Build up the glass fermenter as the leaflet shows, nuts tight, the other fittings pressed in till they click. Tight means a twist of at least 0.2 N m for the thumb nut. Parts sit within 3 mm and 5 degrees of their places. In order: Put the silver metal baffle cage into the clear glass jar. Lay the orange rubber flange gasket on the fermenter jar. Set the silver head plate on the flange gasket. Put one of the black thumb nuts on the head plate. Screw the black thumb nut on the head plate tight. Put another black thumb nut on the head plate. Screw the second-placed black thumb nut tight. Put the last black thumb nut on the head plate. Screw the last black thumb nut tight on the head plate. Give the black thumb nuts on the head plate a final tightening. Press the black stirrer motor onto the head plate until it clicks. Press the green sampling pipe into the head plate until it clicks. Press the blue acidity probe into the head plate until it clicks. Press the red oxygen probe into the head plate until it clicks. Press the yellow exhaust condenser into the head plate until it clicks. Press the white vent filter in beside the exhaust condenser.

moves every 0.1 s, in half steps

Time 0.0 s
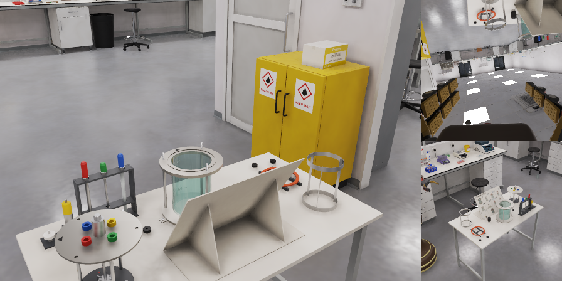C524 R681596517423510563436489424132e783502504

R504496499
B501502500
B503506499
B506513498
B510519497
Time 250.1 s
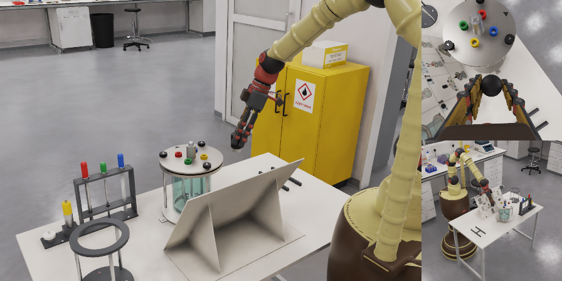C524 R524633564463593497491500600041e604508499

R426426479500534500500
R415440475500538500500
R410450472502542500500
R408458470502544502500
R410468470501542504500
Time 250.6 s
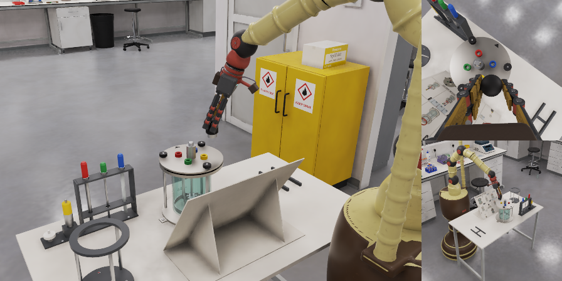C524 R500616556466593511529499596041e598505492

R415476473501540506500
R438498479501530506500
R461514486501520506500
R487514494
R500500498
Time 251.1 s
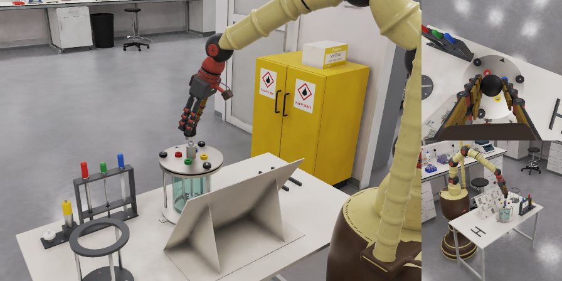C524 R484617552466592520551500586041e590507491

R506494499
hold
hold
hold
R504498499
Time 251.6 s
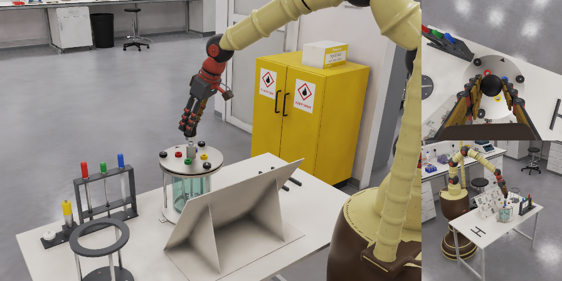C524 R484617552466592519550500586041e590507491

R504500497
R506504497
R506506497
R506506499
R504506499
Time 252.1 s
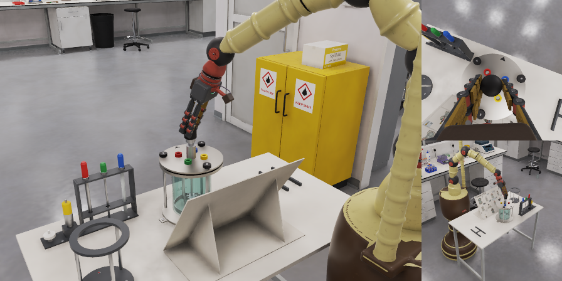C524 R485619551466592519550500586041e589508491

R504506499
R504508497
R502508500
R502508500
R502506500
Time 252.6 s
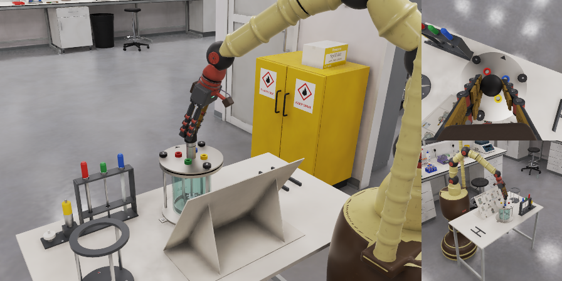C524 R485622551466592519550500586041e588508492

R502510500
R502514500
R502520500
R502524500
R502528500
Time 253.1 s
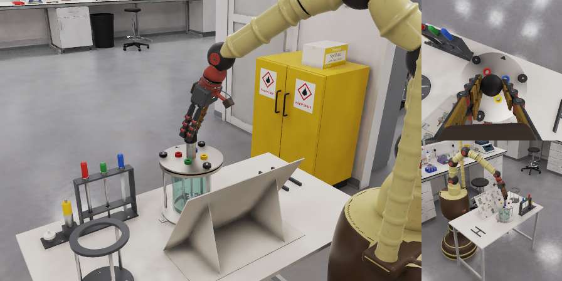C524 R485622551465592520550500586041e588509492

R500494500
hold
R500494500500500500500
hold
hold
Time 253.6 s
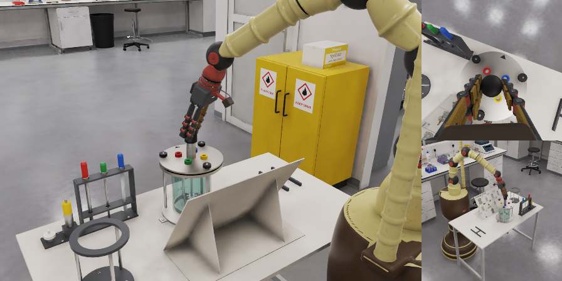C524 R485622551467592519550500586041e588509492

hold
R502494500
R502492500
hold
hold
R500494500500500502511
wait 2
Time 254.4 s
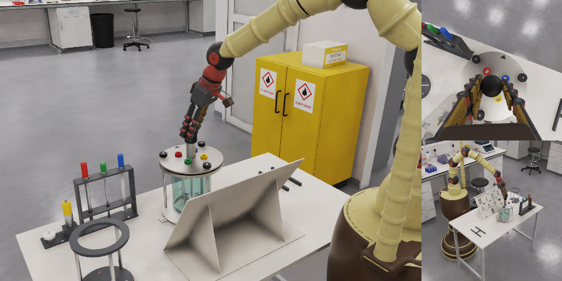C524 R485622551466592519550500586041e588509492

hold
hold
R504496499500500500500
hold
hold
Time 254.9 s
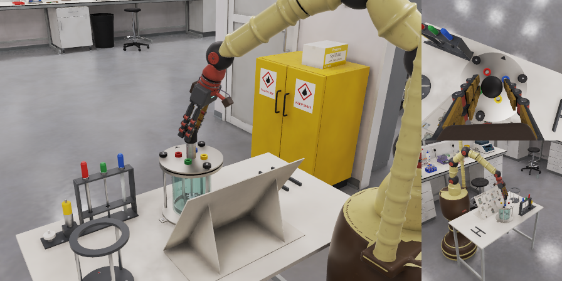C524 R485622551466592519550500586052e588508492

hold
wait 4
R506496497
hold
R504496499
hold
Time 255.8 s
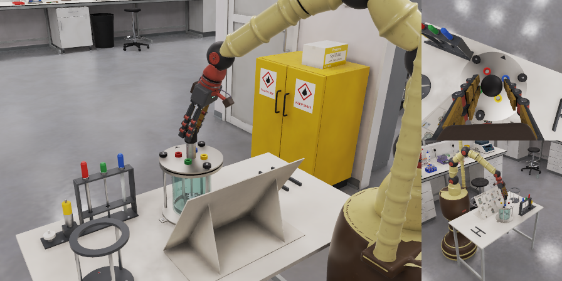C524 R485622551466592519550500586052e588508492

R502492500500500500488
R504464499
R506432497
R522412488500500502500
R541414477
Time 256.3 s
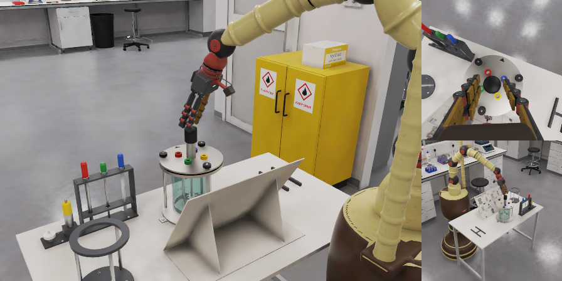C524 R486611550466592520550500586047e593505489

R554436471502502502500
R552458472502502502500
R534482483
hold
hold
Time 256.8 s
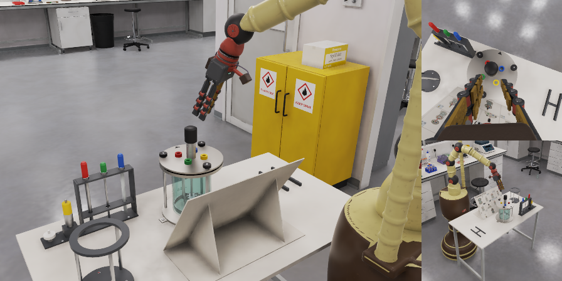C524 R496601545465591521551500586040e604500483

R500500500
hold
B500504500
B500511500
B500518500
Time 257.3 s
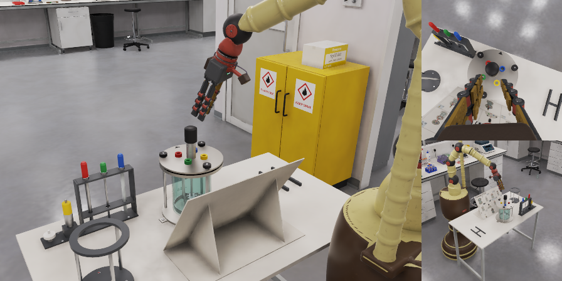C524 R495601544465591521551500586040e603500481

B500526501
R500498498 B500533501
B500540501
B499546501
B499551501
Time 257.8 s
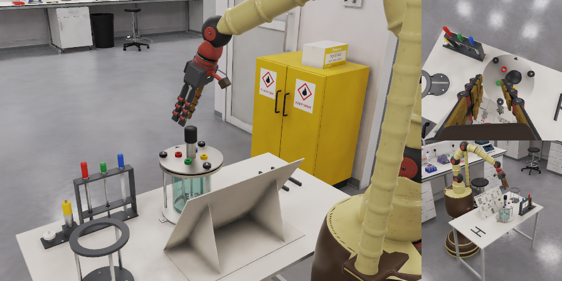C524 R479602533465591521551500586040e588500471

B500554502
B500558502
B499560502
B499562501
B500562501
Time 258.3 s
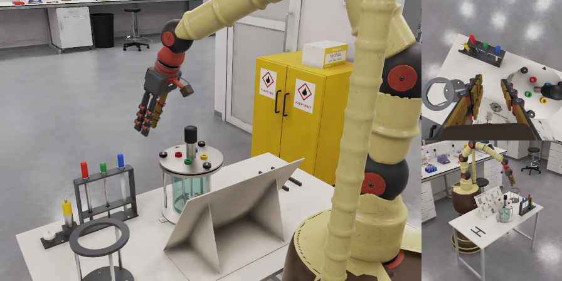C524 R454602514465591521550500586040e563500452

B500561502
B500558502
B500555501
B499552501
B499547501
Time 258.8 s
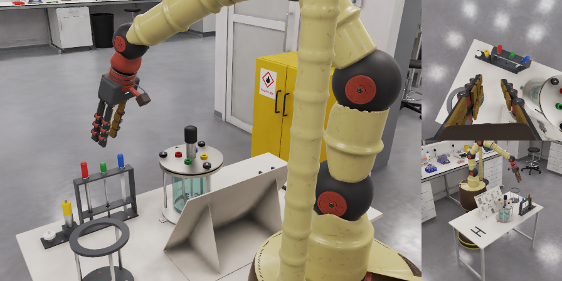C524 R429602495465591520550500587040e539500434

B500541501
B500535501
B500528501
B500520501
B500512500
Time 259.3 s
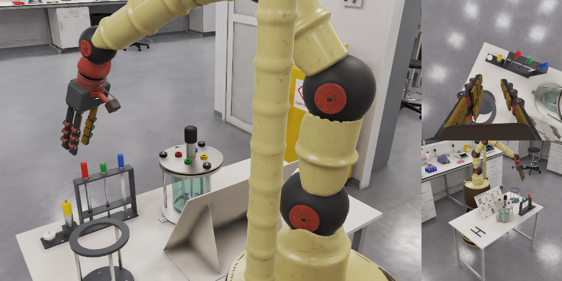C524 R415602485465591520550500587040e525500424

hold
hold
hold
hold
hold
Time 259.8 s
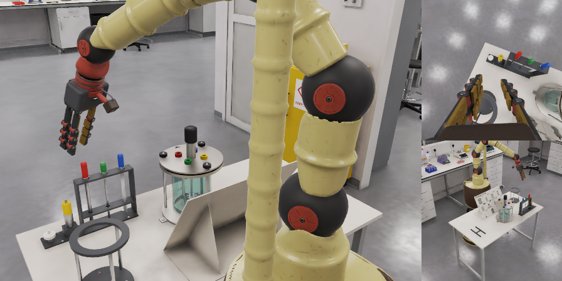C524 R415602484465591520550500587040e524500423

hold
hold
hold
R509512529500492500496
R516528560500484500500
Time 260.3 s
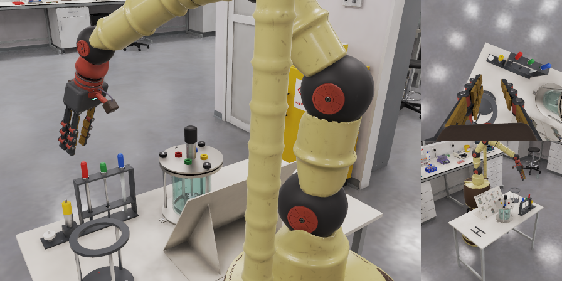C524 R415603486464591520548500588040e523500424

R519542584498478500500
R520544590498476500500
R523546592500476502500
R523544592502476502500
R522544590502476502500
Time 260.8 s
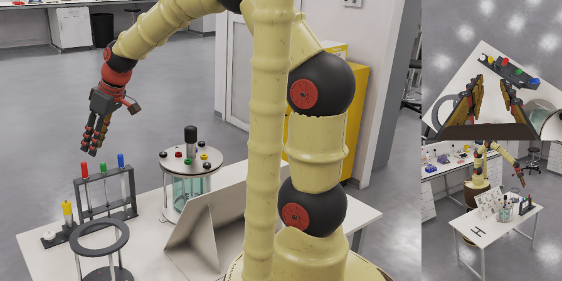C524 R419615510461592511528501596036e517506439

R520544590501476504500
R518550588501476504500
R513552583503478504500
R503554560502484502500
R496548537502490502500
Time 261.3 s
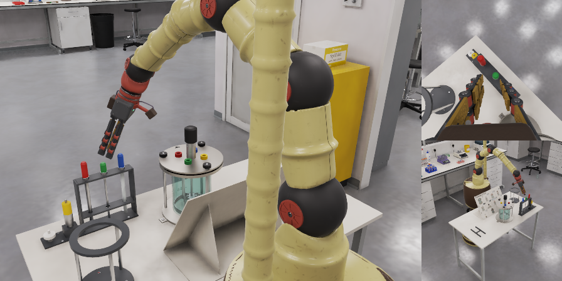C524 R423628530458591503509501600036e510518458

R496528515
hold
R504494497502500502500
hold
hold
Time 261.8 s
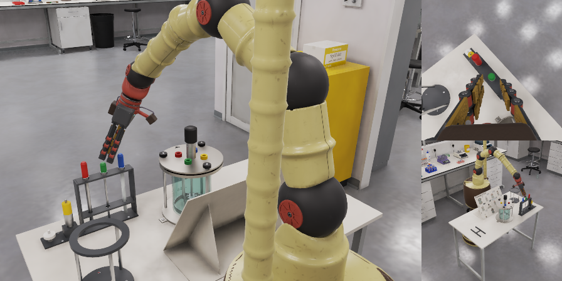C524 R422633533458591503506500600036e509520460

hold
hold
R502496500
hold
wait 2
R488522498
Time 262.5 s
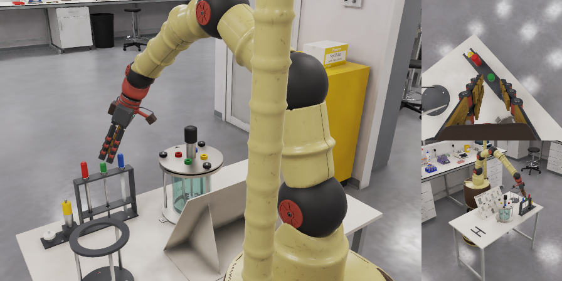C524 R422633534458591503506500600036e509520460

R475548496
R473558496
R480540501
R494518499
hold
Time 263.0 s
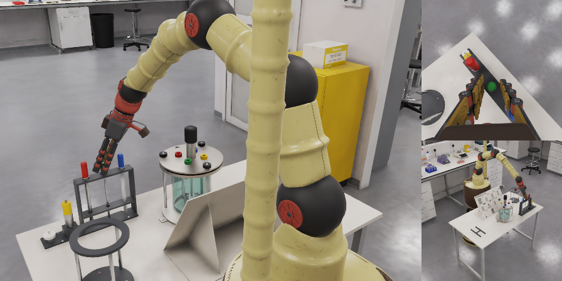C524 R415645534458591502506500600036e503527464

hold
hold
R502498502500500500464
hold
R502498500
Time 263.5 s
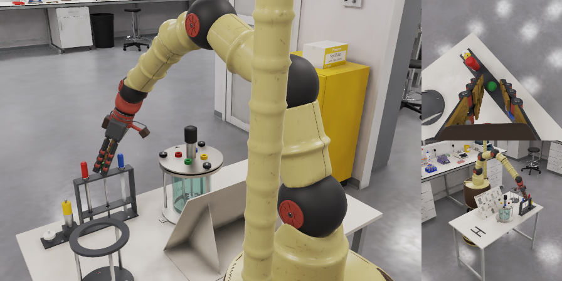C524 R416645534458591502506500600035e503527464

hold
hold
hold
hold
hold
